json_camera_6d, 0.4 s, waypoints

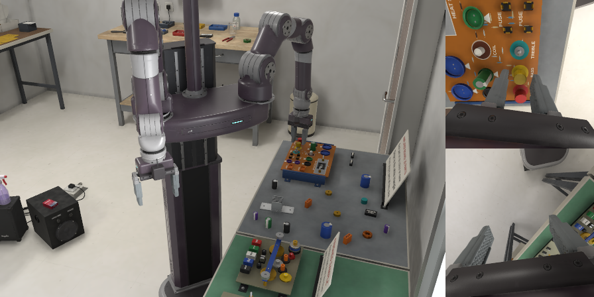R -185 133 1219, 1 88 47, 91 -20 35, 94. L 333 -36 1878, 1 88 47, -85 -24 47, 38. Base. Camera 938, -1 -88 -47
{"right": {"position": [-0.185, 0.133, 1.219], "rotation": [-0.404, -0.429, 0.808, 0.915, -0.203, 0.350], "gripper": 0.094}, "left": {"position": [0.333, -0.036, 1.878], "rotation": [-0.524, 0.406, -0.749, -0.851, -0.238, 0.467], "gripper": 0.038}, "base": [0.000, 0.000, 0.000]}

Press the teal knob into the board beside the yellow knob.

{"right": {"position": [-0.185, 0.133, 1.219], "rotation": [-0.404, -0.430, 0.808, 0.915, -0.204, 0.349], "gripper": 0.094}, "left": {"position": [0.347, -0.051, 1.837], "rotation": [-0.519, 0.408, -0.751, -0.855, -0.237, 0.461], "gripper": 0.038}, "base": [0.000, 0.000, 0.000]}
